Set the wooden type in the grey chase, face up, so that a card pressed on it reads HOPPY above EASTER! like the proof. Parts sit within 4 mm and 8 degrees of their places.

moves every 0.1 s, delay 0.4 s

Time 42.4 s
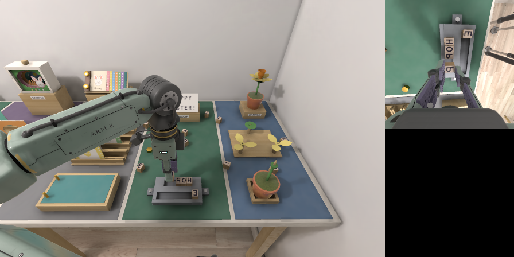C541 R484615330499600493499493400022e419561272

R500506499
R500511499
R500512499
R500510499
R501509500
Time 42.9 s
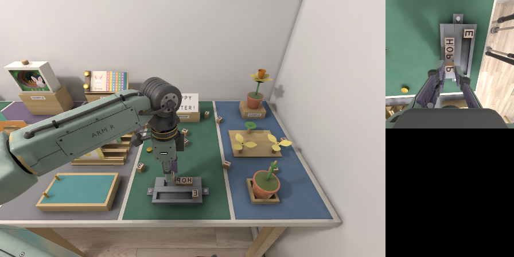C541 R484616330500600493499493400022e419562272

R502508500
R503506500
R503503500
hold
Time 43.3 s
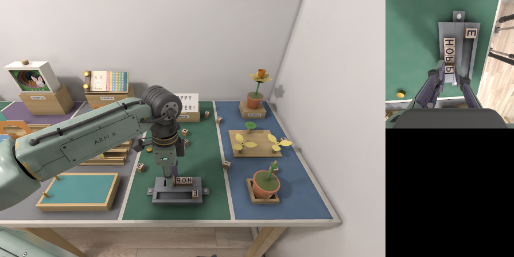C541 R484621330500600493499493400022e418565273

hold
R500501500500500499510
R501501500500500499506
hold
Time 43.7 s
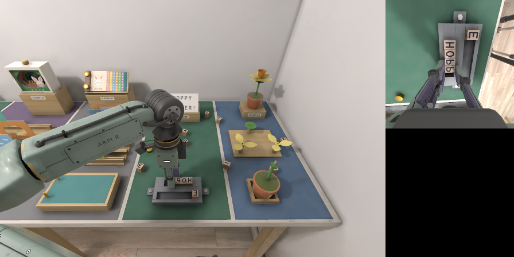C541 R485622330499600493499493400022e418565274

R500500500
R500497500
R500485501e502489499
R503473502500498500504
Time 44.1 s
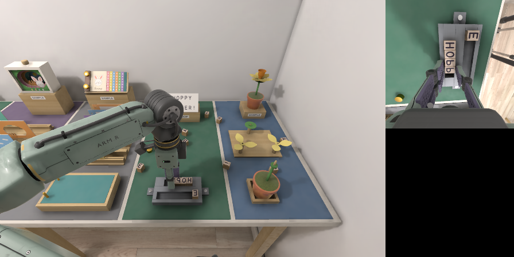C541 R485622330500600493499493400028e418566273

R515470507500493500500
R528472514500487500500
R541477524500480501500e526470538
R550482530500476500500e531479548
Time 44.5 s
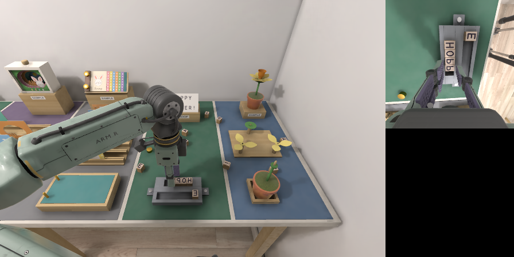C541 R486616330500600493500493400029e419562273

R553487534500474500500e534491553
R554491536500473500500e537500554
R555493538500472500500e540503551
R553495537501473499500e542499543
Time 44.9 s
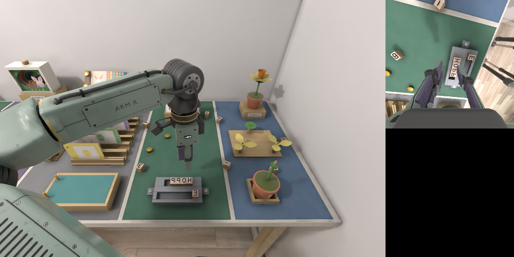C541 R502606339502600493527493404032e429552289

R555495537501472499500e546504542
R555497536501472500500e549502537
R557498533501472500500
R557498530501473500500
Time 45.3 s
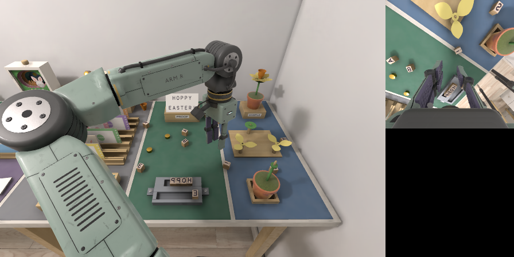C541 R526602355504600494563493423032e447552311

R561499526501472500500e556507526
R561501521502473500500
R562504515502473499500
R561507510501474499500
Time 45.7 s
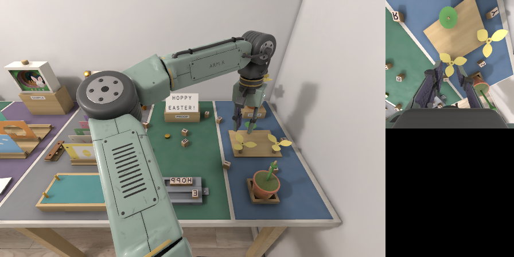C541 R551600369506600496589493455032e471551326

R552517505501479500500e545505506
R539527501501485500500e532507504
R521532499501491500500
R509533499501496499500
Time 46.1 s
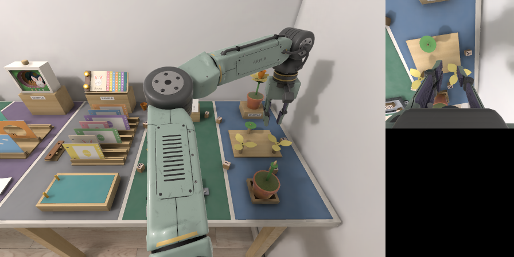C541 R578601375507600499600493494032e496554333

R503524500
R500511501
hold
hold
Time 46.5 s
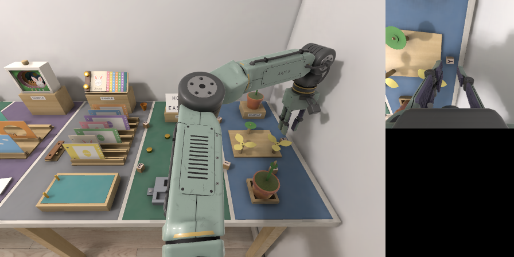C541 R590614375507600500599493510032e505559335

hold
R500509499500502500500
R500517499500503500500
R500517500500502500500
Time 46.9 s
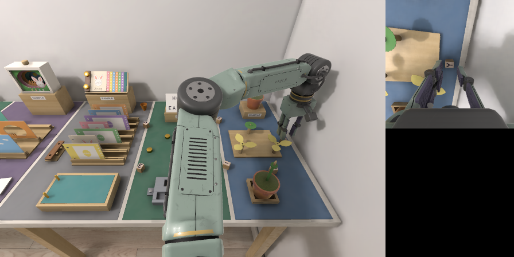C541 R590617375507600501599493510032e504560335

R500513500500501500486e500503501
R500507499
R500503500
R500501500
hold
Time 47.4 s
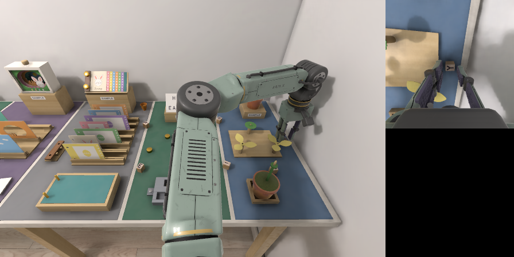C541 R590623375507600501599493507032e504563336

hold
R500500500500500500495
hold
hold
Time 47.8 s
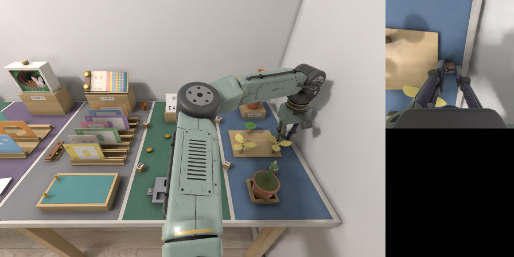C541 R590624375507600501600493507022e504563336

R500484500
R499466500500501500500
R494451498500503500500e500477494
R487448494500506500500e492474492
R474456489500511501500e477478491
R461470484500516501500e463485492
R449485479499522500500e449493491
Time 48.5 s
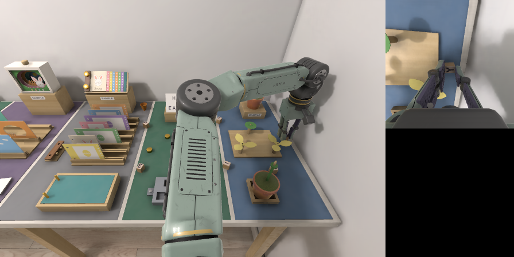C541 R589615375508600501600492505022e503558334

R441495476499525500500e440500488
R437501474499527501500e438505484
R439503474498527501500e443510482
R437505474498527501500e443514478
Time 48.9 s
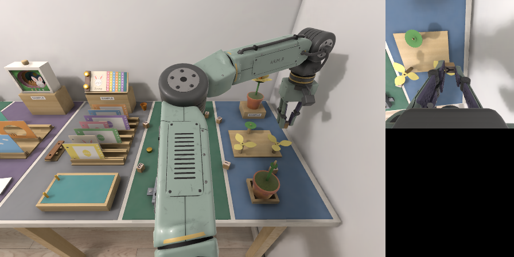C541 R576598369507600500599493486022e488551330

R438506474499526501500e446516475
R438507474499527500500e447518471
R438508474499527500500e450521468
R439509475499527501500e454509460
